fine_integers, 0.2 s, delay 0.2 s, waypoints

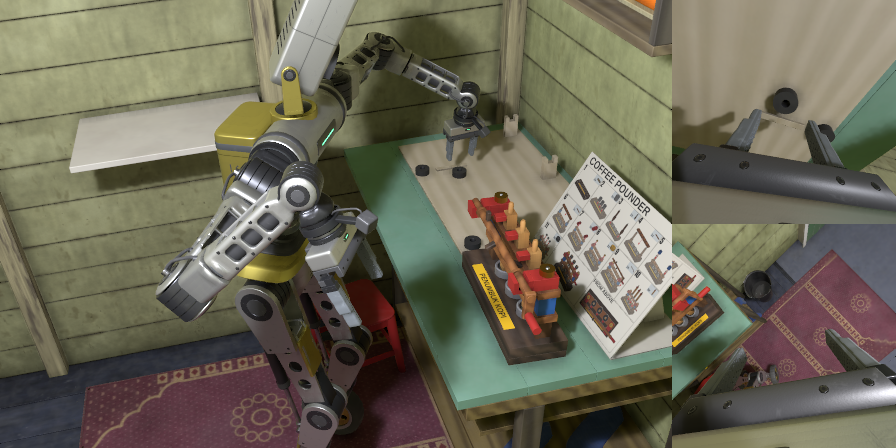R 335 -471 422, 42 0 -91, 0 -100 0, 110. L 300 601 85, -11 14 -98, -80 -60 0, 62. Base. Camera 623 -1301 1162, -30 77 -57, 95 32 -7
33550,-47074,42155,30640,-21,6755,11000,30001,60082,8453,-27337,13634,2451,6184,0,0,0

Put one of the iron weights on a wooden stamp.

33615,-47035,42149,30666,-44,6546,11000,29989,59977,7670,-27305,13740,2396,6184,-4,-6,-2
